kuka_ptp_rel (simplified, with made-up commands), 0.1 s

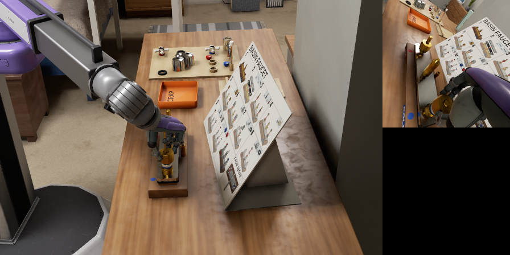R joints 47 86 293 36 -94 -104, 628 -467 112, 1 -2 -100, 56 83 -1, 29, tips 14 25 122, 24 68 123, 6 70 123, -8 28 64, -17 31 57. Torso joints 708. Camera 832 -1480 824, -11 84 -53, 99 11 -4

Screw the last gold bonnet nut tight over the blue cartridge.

GRIP(14.2)
